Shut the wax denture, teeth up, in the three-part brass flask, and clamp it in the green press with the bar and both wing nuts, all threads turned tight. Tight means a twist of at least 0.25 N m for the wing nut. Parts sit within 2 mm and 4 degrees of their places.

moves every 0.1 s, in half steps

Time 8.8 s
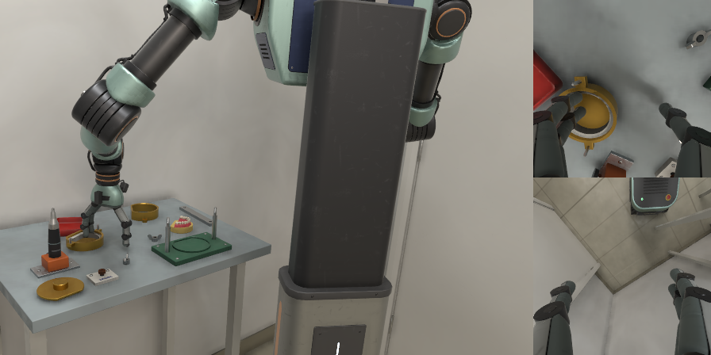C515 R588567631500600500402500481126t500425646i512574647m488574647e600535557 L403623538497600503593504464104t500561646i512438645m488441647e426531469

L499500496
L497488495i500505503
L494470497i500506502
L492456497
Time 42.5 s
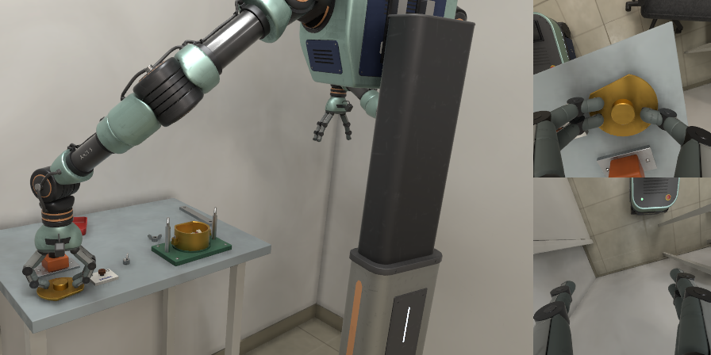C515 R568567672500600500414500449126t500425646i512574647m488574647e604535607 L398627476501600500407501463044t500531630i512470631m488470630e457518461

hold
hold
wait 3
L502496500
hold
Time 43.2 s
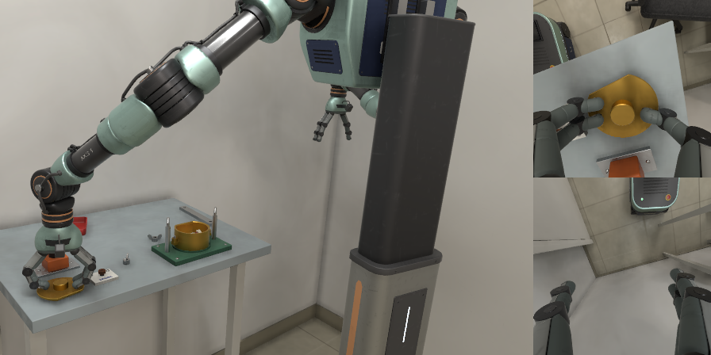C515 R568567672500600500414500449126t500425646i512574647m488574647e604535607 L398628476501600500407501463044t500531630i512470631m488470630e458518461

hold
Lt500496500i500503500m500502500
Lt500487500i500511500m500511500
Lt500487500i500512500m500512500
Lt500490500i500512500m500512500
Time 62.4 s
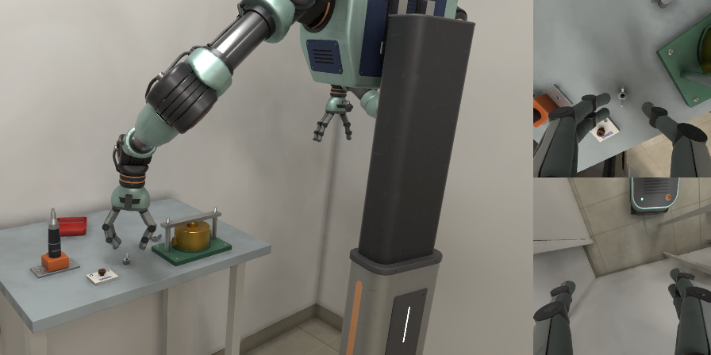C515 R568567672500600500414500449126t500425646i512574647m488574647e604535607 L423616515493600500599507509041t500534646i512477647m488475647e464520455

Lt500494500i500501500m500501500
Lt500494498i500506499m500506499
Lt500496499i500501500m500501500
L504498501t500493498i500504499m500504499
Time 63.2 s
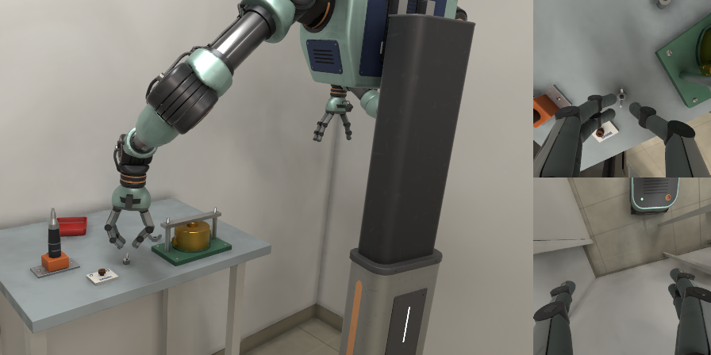C515 R568567672500600500414500449126t500425646i512574647m488574647e604535607 L423616515493600500599507509021t500520644i512483646m488482646e465520455

hold
L502504498
L500512498
L498526498i500499500
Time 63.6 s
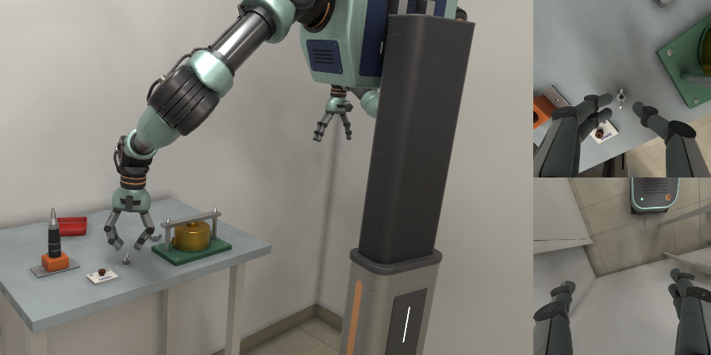C515 R568567672500600500414500449126t500425646i512574647m488574647e604535607 L423617515493600500599507509027t500523646i512479646m488479647e465521456

L498536498
L502538498
L502532498
L502520498
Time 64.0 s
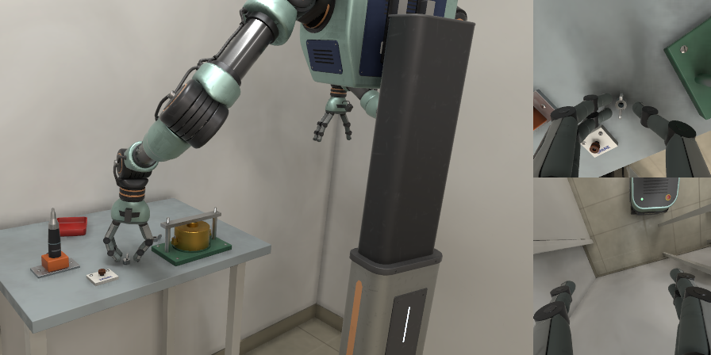C515 R568567672500600500414500449126t500425646i512574647m488574647e604535607 L423625515493600500599507509027t500523646i512478646m488479647e470527460

L502510498
hold
hold
hold
Lt500497500i500504500m500504500
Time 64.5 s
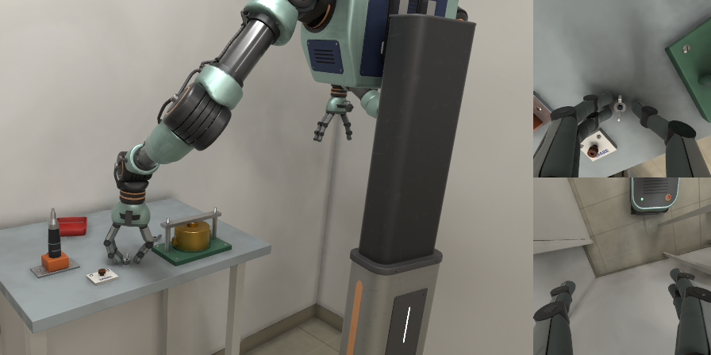C515 R568567672500600500414500449126t500425646i512574647m488574647e604535607 L423626515493600500599507509026t500522645i512478646m488479647e470528461

Lt500496500i500505500m500505500
Lm500505500
Lt500496500i500505500m500505500
Lt500496500i500505500m500505500
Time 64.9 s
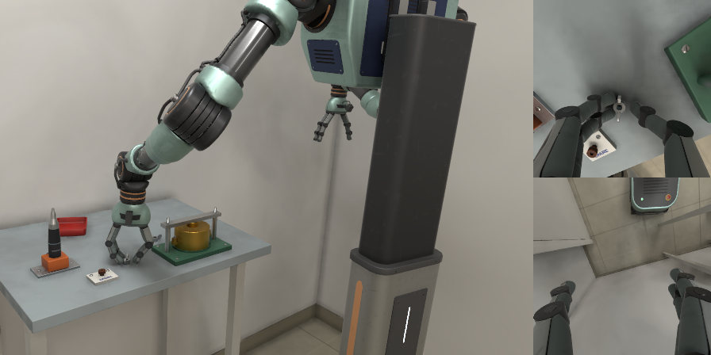C515 R568567673500600500414500449126t500425646i512574647m488574647e604535607 L423626515493600500599507509018t500519645i512483647m488484647e470528461

Li500505500m500505500
Lt500496501i500505500m500505500
Li500505500m500505500
Lt500496500i500505500m500505500
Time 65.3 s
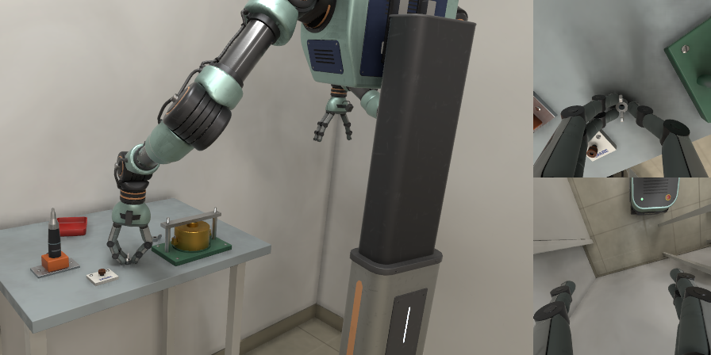C515 R568567673500600500414500449126t500425646i512574647m488574647e604535607 L424626515493600500599507509010t500516646i512489647m488489647e470528461

Lt500499500i500501500m500501500
Lt500493497i500504498m500505498
Lt500487495i500509496m500509496
L498500498t500483492i500512494m500512494
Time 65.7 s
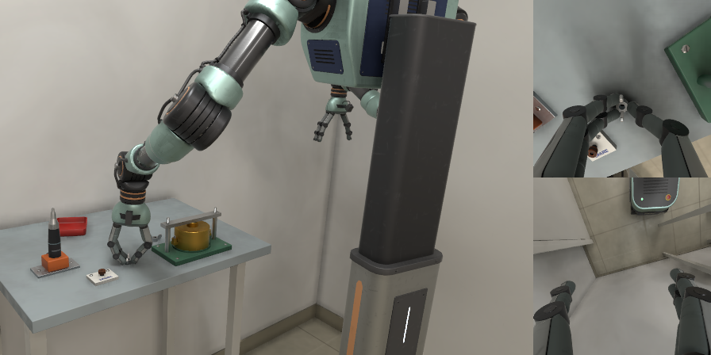C515 R568567673500600500414500449126t500425646i512574647m488574647e604535607 L423626515493600500599507509007t500515645i512490647m488491647e470528461

L498490498t500484493
L504472501500502500500i500513494m500511495
L519438510500508500500t500488495i500511495m500509496
L537406519500518500500t500490496i500509496m500507497
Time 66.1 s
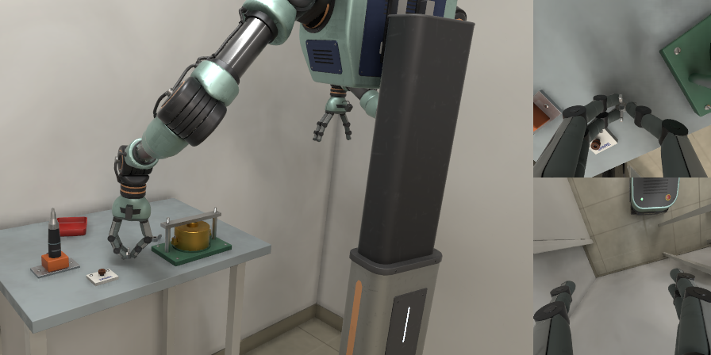C515 R568567673500600500414500449126t500425646i512574647m488574647e604535607 L424623515493600500599507508005t500514645i512490646m488492646e468524457

L561386534500530500500
L579388545500538500500t500488495i500510496m500508497
L581418545500540500500t500486494i500512495m500509496
L574446542500536500500t500485494i500513495m500510496
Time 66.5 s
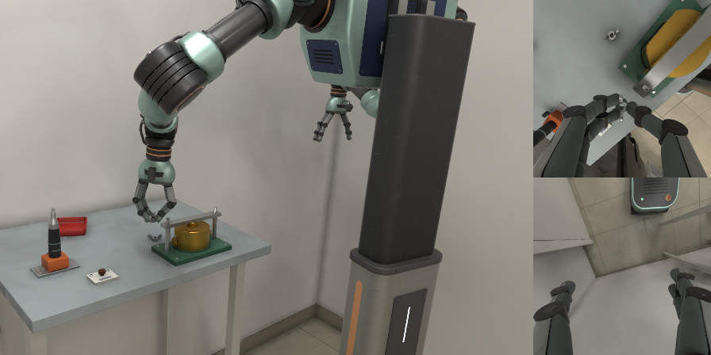C515 R568567672500600500414500449126t500425646i512574647m488574647e604535607 L436601523492600501599508486006t500514645i512490646m488492646e460511451

L549478529500524498500
L528498515500512498500i500513494
L511506504500506500500t500490496i500510496m500507497
L504506499500502500500
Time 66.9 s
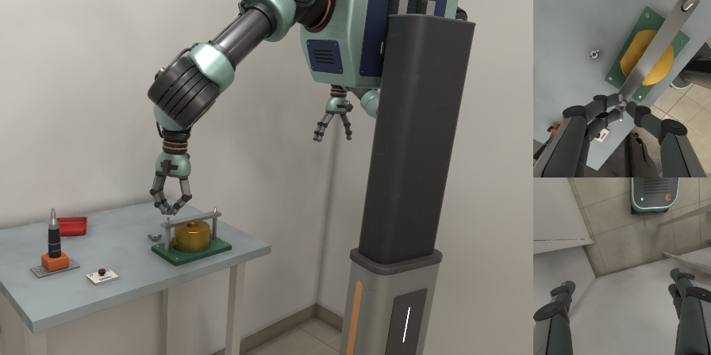C515 R568567673500600500414500449126t500425646i512574647m488574647e604535607 L446597528493600502595507470006t500513645i512490647m488492646e466518452

L500504498
L500502498
hold
hold
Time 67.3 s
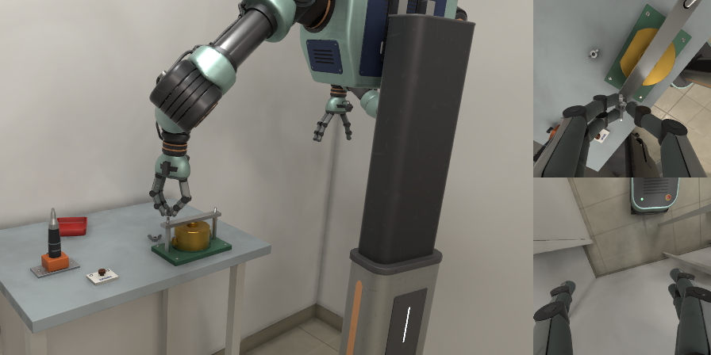C515 R568567672500600500414500449126t500425646i512574647m488574647e604535607 L445598528493600502595507470006t500514645i512490647m488492646e467518452

L502498498
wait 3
L501500496
L501504496
L501508496
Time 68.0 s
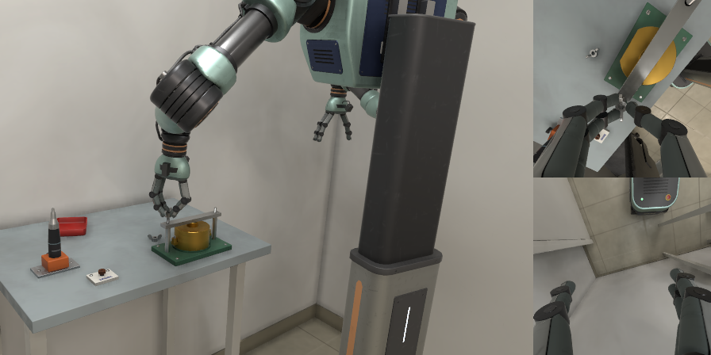C515 R568567672500600500414500449126t500425646i512574647m488574647e604535607 L445599528493600502595507470006t500514645i512490647m488492646e467518452

L502512498
L502514498
L502512498
L500506500500504500500
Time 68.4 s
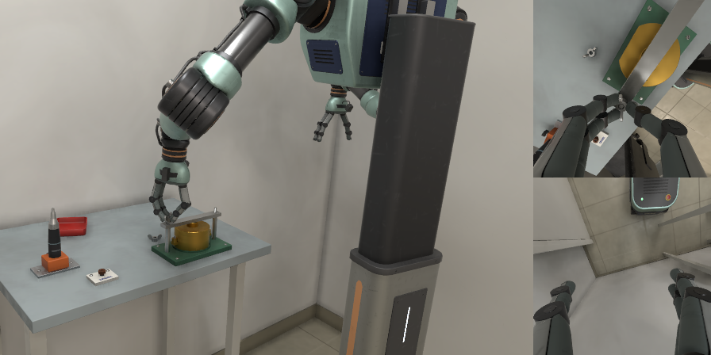C515 R568567672500600500414500449126t500425646i512574647m488574647e604535607 L445601528493600502595507470006t500514645i512490647m488492646e470521452

L500502498500524500500
L500500498500546500500t500489495i500511495
L500500498500554500500t500488495i500512495m500508497
L500500498500550500500t500486494i500514494m500509497
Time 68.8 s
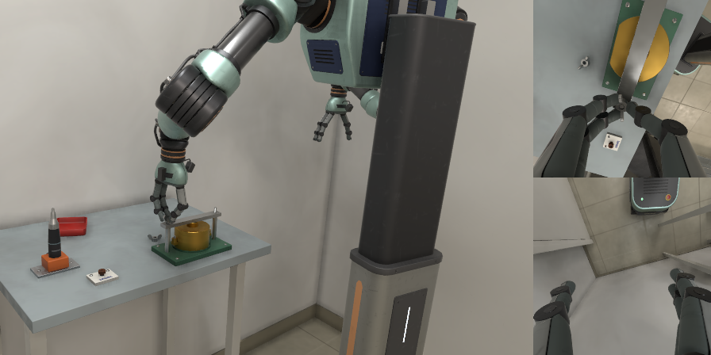C515 R568567672500600500414500449126t500425646i512574647m488574647e604535607 L445602528494600504582507443005t500514645i512490646m488492646e469520452

L502500498500532500500t500485493m500509496
hold
hold
L502500498500512500500t500489495i500511495m500507497
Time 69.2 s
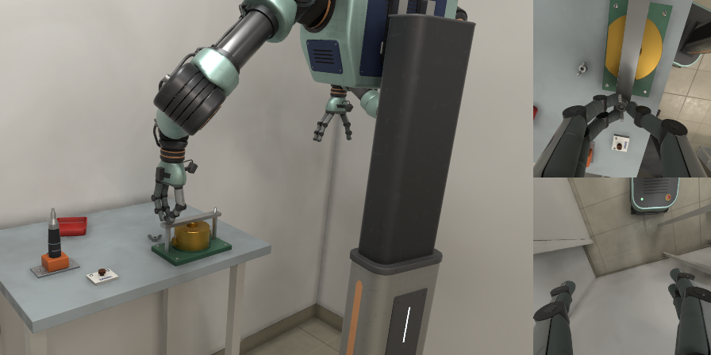C515 R568567672500600500414500449126t500425646i512574647m488574647e604535607 L445602528495600505576507436005t500513645i512490646m488493646e468520452

L502500498500524500500t500496499i500504499m500502500
L502500498500534500500t500501500i500499500m500499500
L500498498500536500500t500502500i500498500m500498500
L500496500500536500500t500503500i500497500m500497500
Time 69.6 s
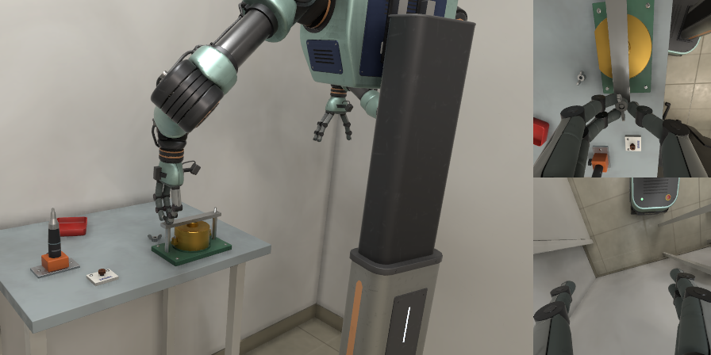C515 R568567672500600500414500449126t500425646i512574647m488574647e604535607 L445602528496600506559507419010t500516645i512487647m488491646e467518451

L500492502500530500500t500504500i500497500m500495500
L491490504t500512500i500487500m500484500
L480492507t500516500i500483500m500480500
L468496510502498500500t500512500
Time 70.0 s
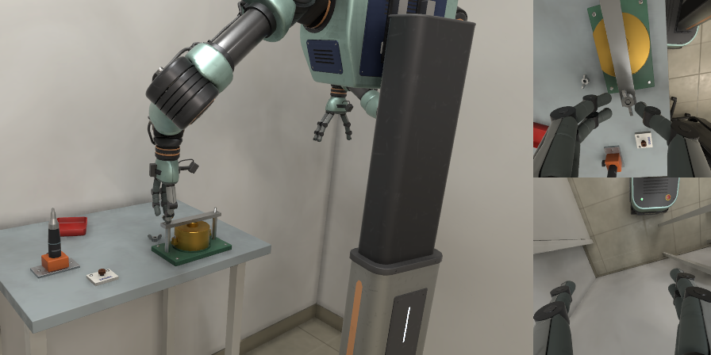C515 R568567672500600500414500449126t500425646i512574647m488574647e604535607 L442601529497600506550507414037t500529646i512475647m488475646e465517452

L465498516502496500500t500505500
L471500525500494500500t500501500
L482498533500494500500
L499498536500494500500
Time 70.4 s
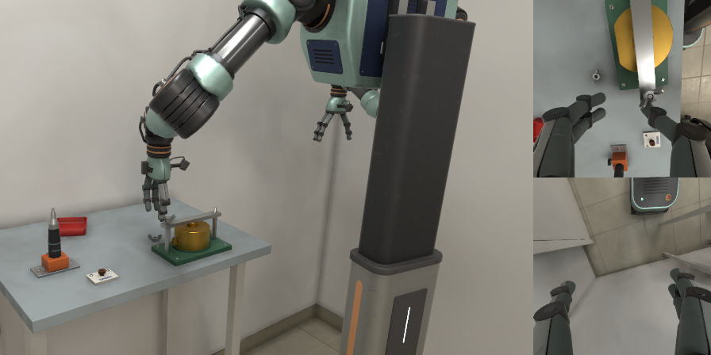C515 R568567672500600500414500449126t500425646i512574647m488574647e604535607 L436601534497600506553507416048t500535646i512469647m488470646e465522458

L514498533500494502500t500496499
L530498526502492500500t500495499
L544498516502492500500
L545498496500492500500
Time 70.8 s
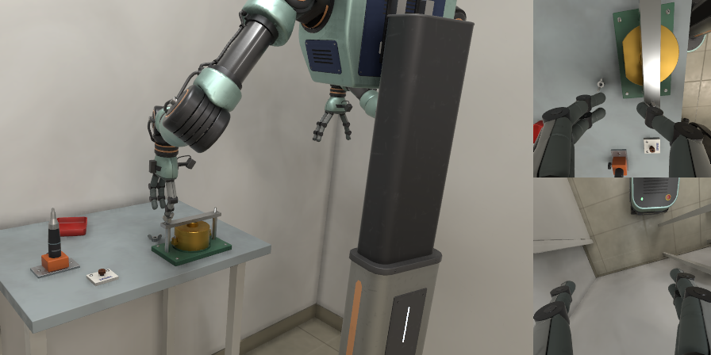C515 R567567672500600500414500449126t500425646i512574647m488574647e604535607 L440601539496600506556507418042t500529645i512469647m488469646e471529462

L540498479500492500500
L525500464500494500500t500503501
L510502457500494500500t500505501
L492502458500494500500t500506501
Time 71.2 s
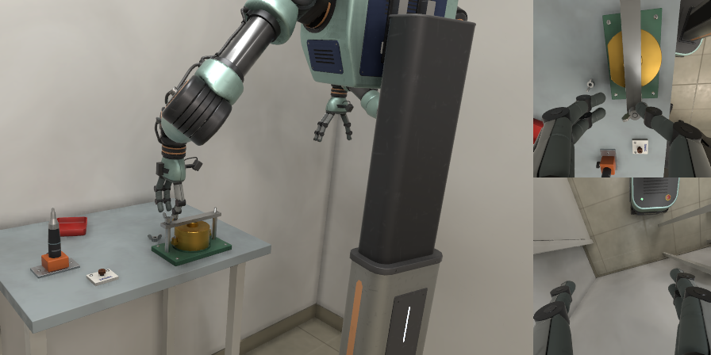C515 R568567673500600500414500449126t500425646i512574647m488574647e604535607 L445601533496600506560507421042t500528645i512469647m488469646e471525456

L476500463500494498500t500506501
L466500477500494500500t500505501
L463500493500494500500t500503501
L467500512500494500500
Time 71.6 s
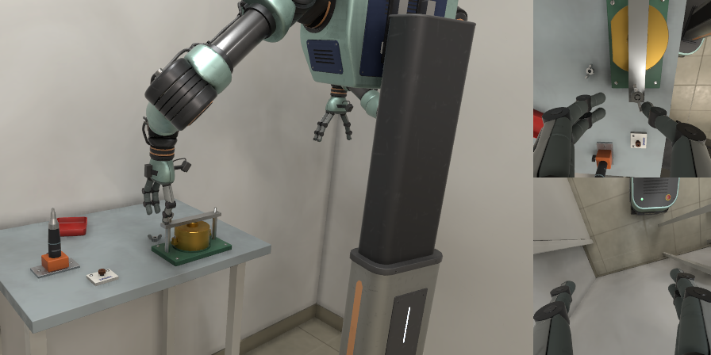C515 R568567672500600500414500449126t500425646i512574647m488574647e604535607 L438601530496600506564507423049t500536646i512469647m488469646e464518454

L475498526500494500500
L490498533500494502500t500496499
L506498536500494502500t500495499
L523498531502494500500t500494499
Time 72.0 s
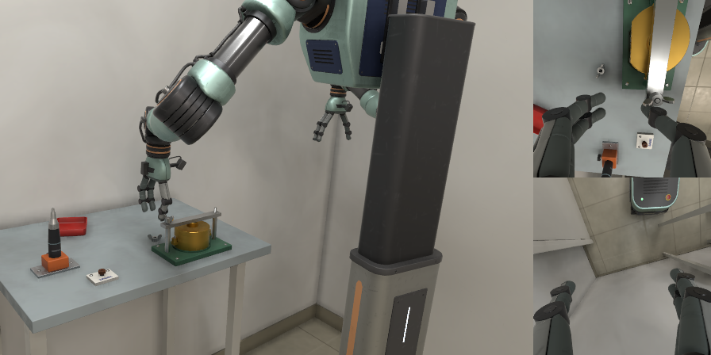C515 R567567672500600500414500449126t500425646i512574647m488574647e604535607 L435601535495600505567507426047t500534646i512469647m488469646e467525460

L540498526502494498500t500495499
L546498506500492500500t500497500
L545498490500492500500
L534498472500492500500t500502501
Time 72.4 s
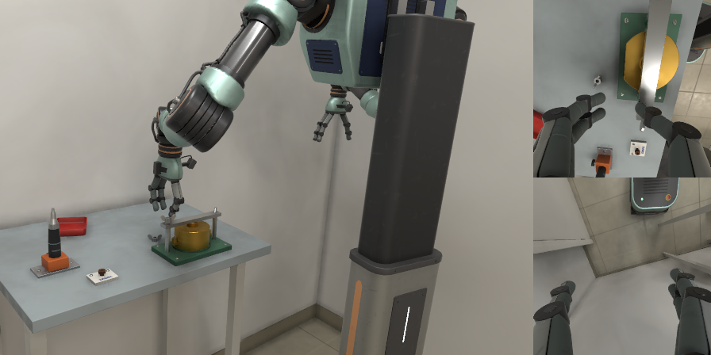C515 R568568673500600500414500449126t500425646i512574647m488574647e604535607 L442601538495600505569507428040t500527645i512469647m488469646e472529460

L522500459500494500500t500504501
L502502456500494500500t500506501
L485502459500494500500t500506501
L471500470500494500500t500506500
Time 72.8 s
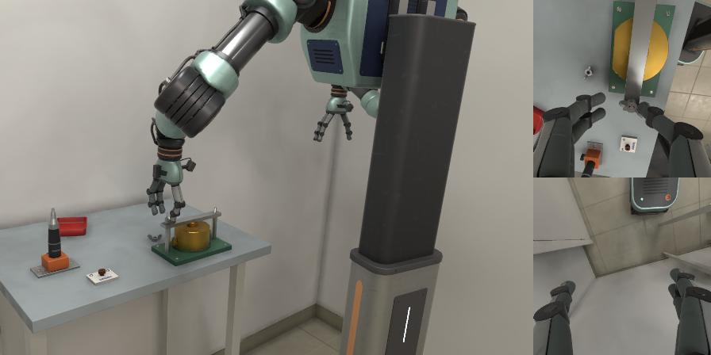C515 R568567672500600500414500449126t500425646i512574647m488574647e604535607 L442601530495600505573507432045t500532646i512469647m488469646e468521454

L464500483500494500500
L463500501500494500500
L468498517500494500500t500499500
L482498529500494500500t500496500
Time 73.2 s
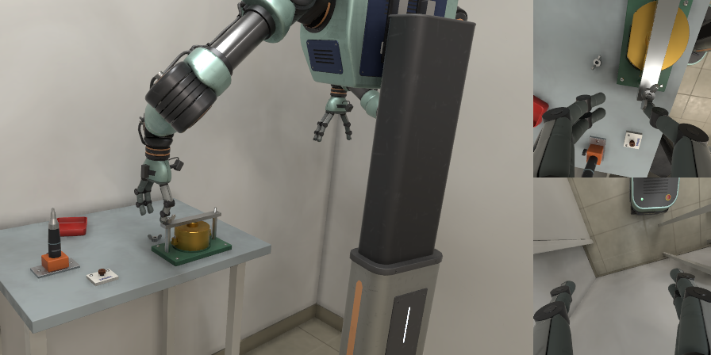C515 R568567672500600500414500449126t500425646i512574647m488574647e604535607 L435601531495600505576507436051t500538646i512469647m488469646e464519455

L498498534500496500500t500495500
L514498535500494500500t500493500
L533498532502492500500t500494499
L543498518502492500500
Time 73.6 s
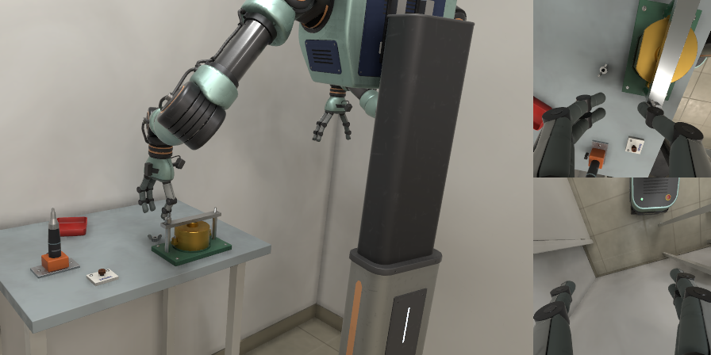C515 R567567672500600500414500449126t500425646i512574647m488574647e604535607 L437602537495600505578507438043t500529645i512469647m488469646e469528461

L547496500500494500500t500499500
L540498479500494500500
L529500465500492500500t500504501
L512502455500492500500t500505501
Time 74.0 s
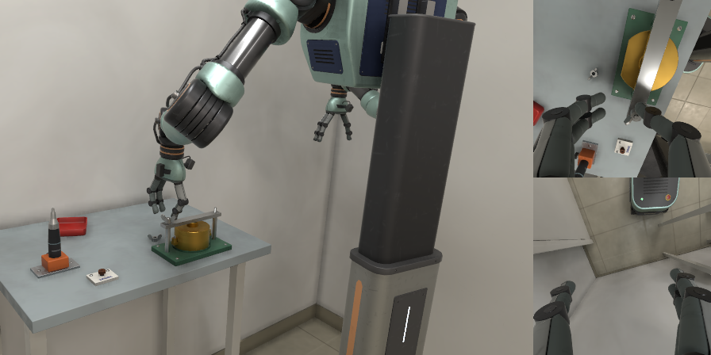C515 R568567673500600500414500449126t500425646i512574647m488574647e604535607 L443601534494600504581507442041t500527645i512469647m488469646e471526457

L496502457500494500500t500506501
L478500463500494500500t500506501
L468500476500494500500
L465500493500494500500t500502500
